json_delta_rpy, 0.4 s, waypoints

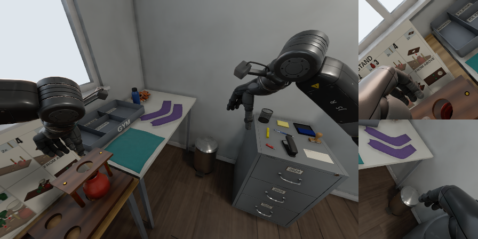R 474 -267 1114, 0 0 -100, 100 0 0, 96, tips 15 -12 123, 21 106 124, 4 106 125, -13 107 122, -28 104 102. L 461 261 1037, 0 0 -100, -51 -86 0, 32, tips 15 -24 124, 20 -69 125, 4 -72 125, -12 -72 121, -28 -74 109. Base. Camera 127 -14 1349, 82 -13 -55, -14 -99 1

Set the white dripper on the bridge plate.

{"right": {"position": {"x": -0.1, "y": -0.3, "z": -0.2}, "rotation": {"roll": -0.1, "pitch": -0.1, "yaw": 0.0}}, "left": {"position": {"x": 1.0, "y": 18.1, "z": 6.0}, "rotation": {"roll": 0.0, "pitch": -0.1, "yaw": -0.5}, "grip": 0.36, "thumb": {"thumb_x": -0.1, "thumb_y": 2.3, "thumb_z": 0.4}, "index": {"index_x": 0.0, "index_y": -1.4, "index_z": 0.5}, "middle": {"middle_x": 0.0, "middle_y": 0.7, "middle_z": 0.0}, "ring": {"ring_x": 0.0, "ring_y": 0.1, "ring_z": 0.0}, "little": {"little_x": 0.1, "little_y": 0.5, "little_z": -0.3}}, "base": {"forward": 0.0, "left": 0.0, "turn_left": -0.1}}
